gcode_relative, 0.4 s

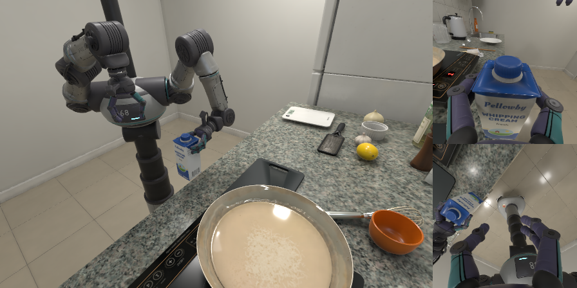R 331 79 263, 0 0 -100, 3 -100 0, 40, tips 0 -26 96, 8 25 97, -8 25 97. L 319 203 153, 68 -72 -15, -72 -69 2, 48, tips 0 31 96, 8 -28 96, -8 -29 97. Camera 824 246 463, -85 7 -53, 12 99 -5

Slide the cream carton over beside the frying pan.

T1 G91 G1 X0.0 Y0.0 Z0.0 A0.0 B0.0 C0.0 S40.0
T2 G91 G1 X2.3 Y-75.7 Z0.1 A-0.5 B0.9 C-15.0 S33.2
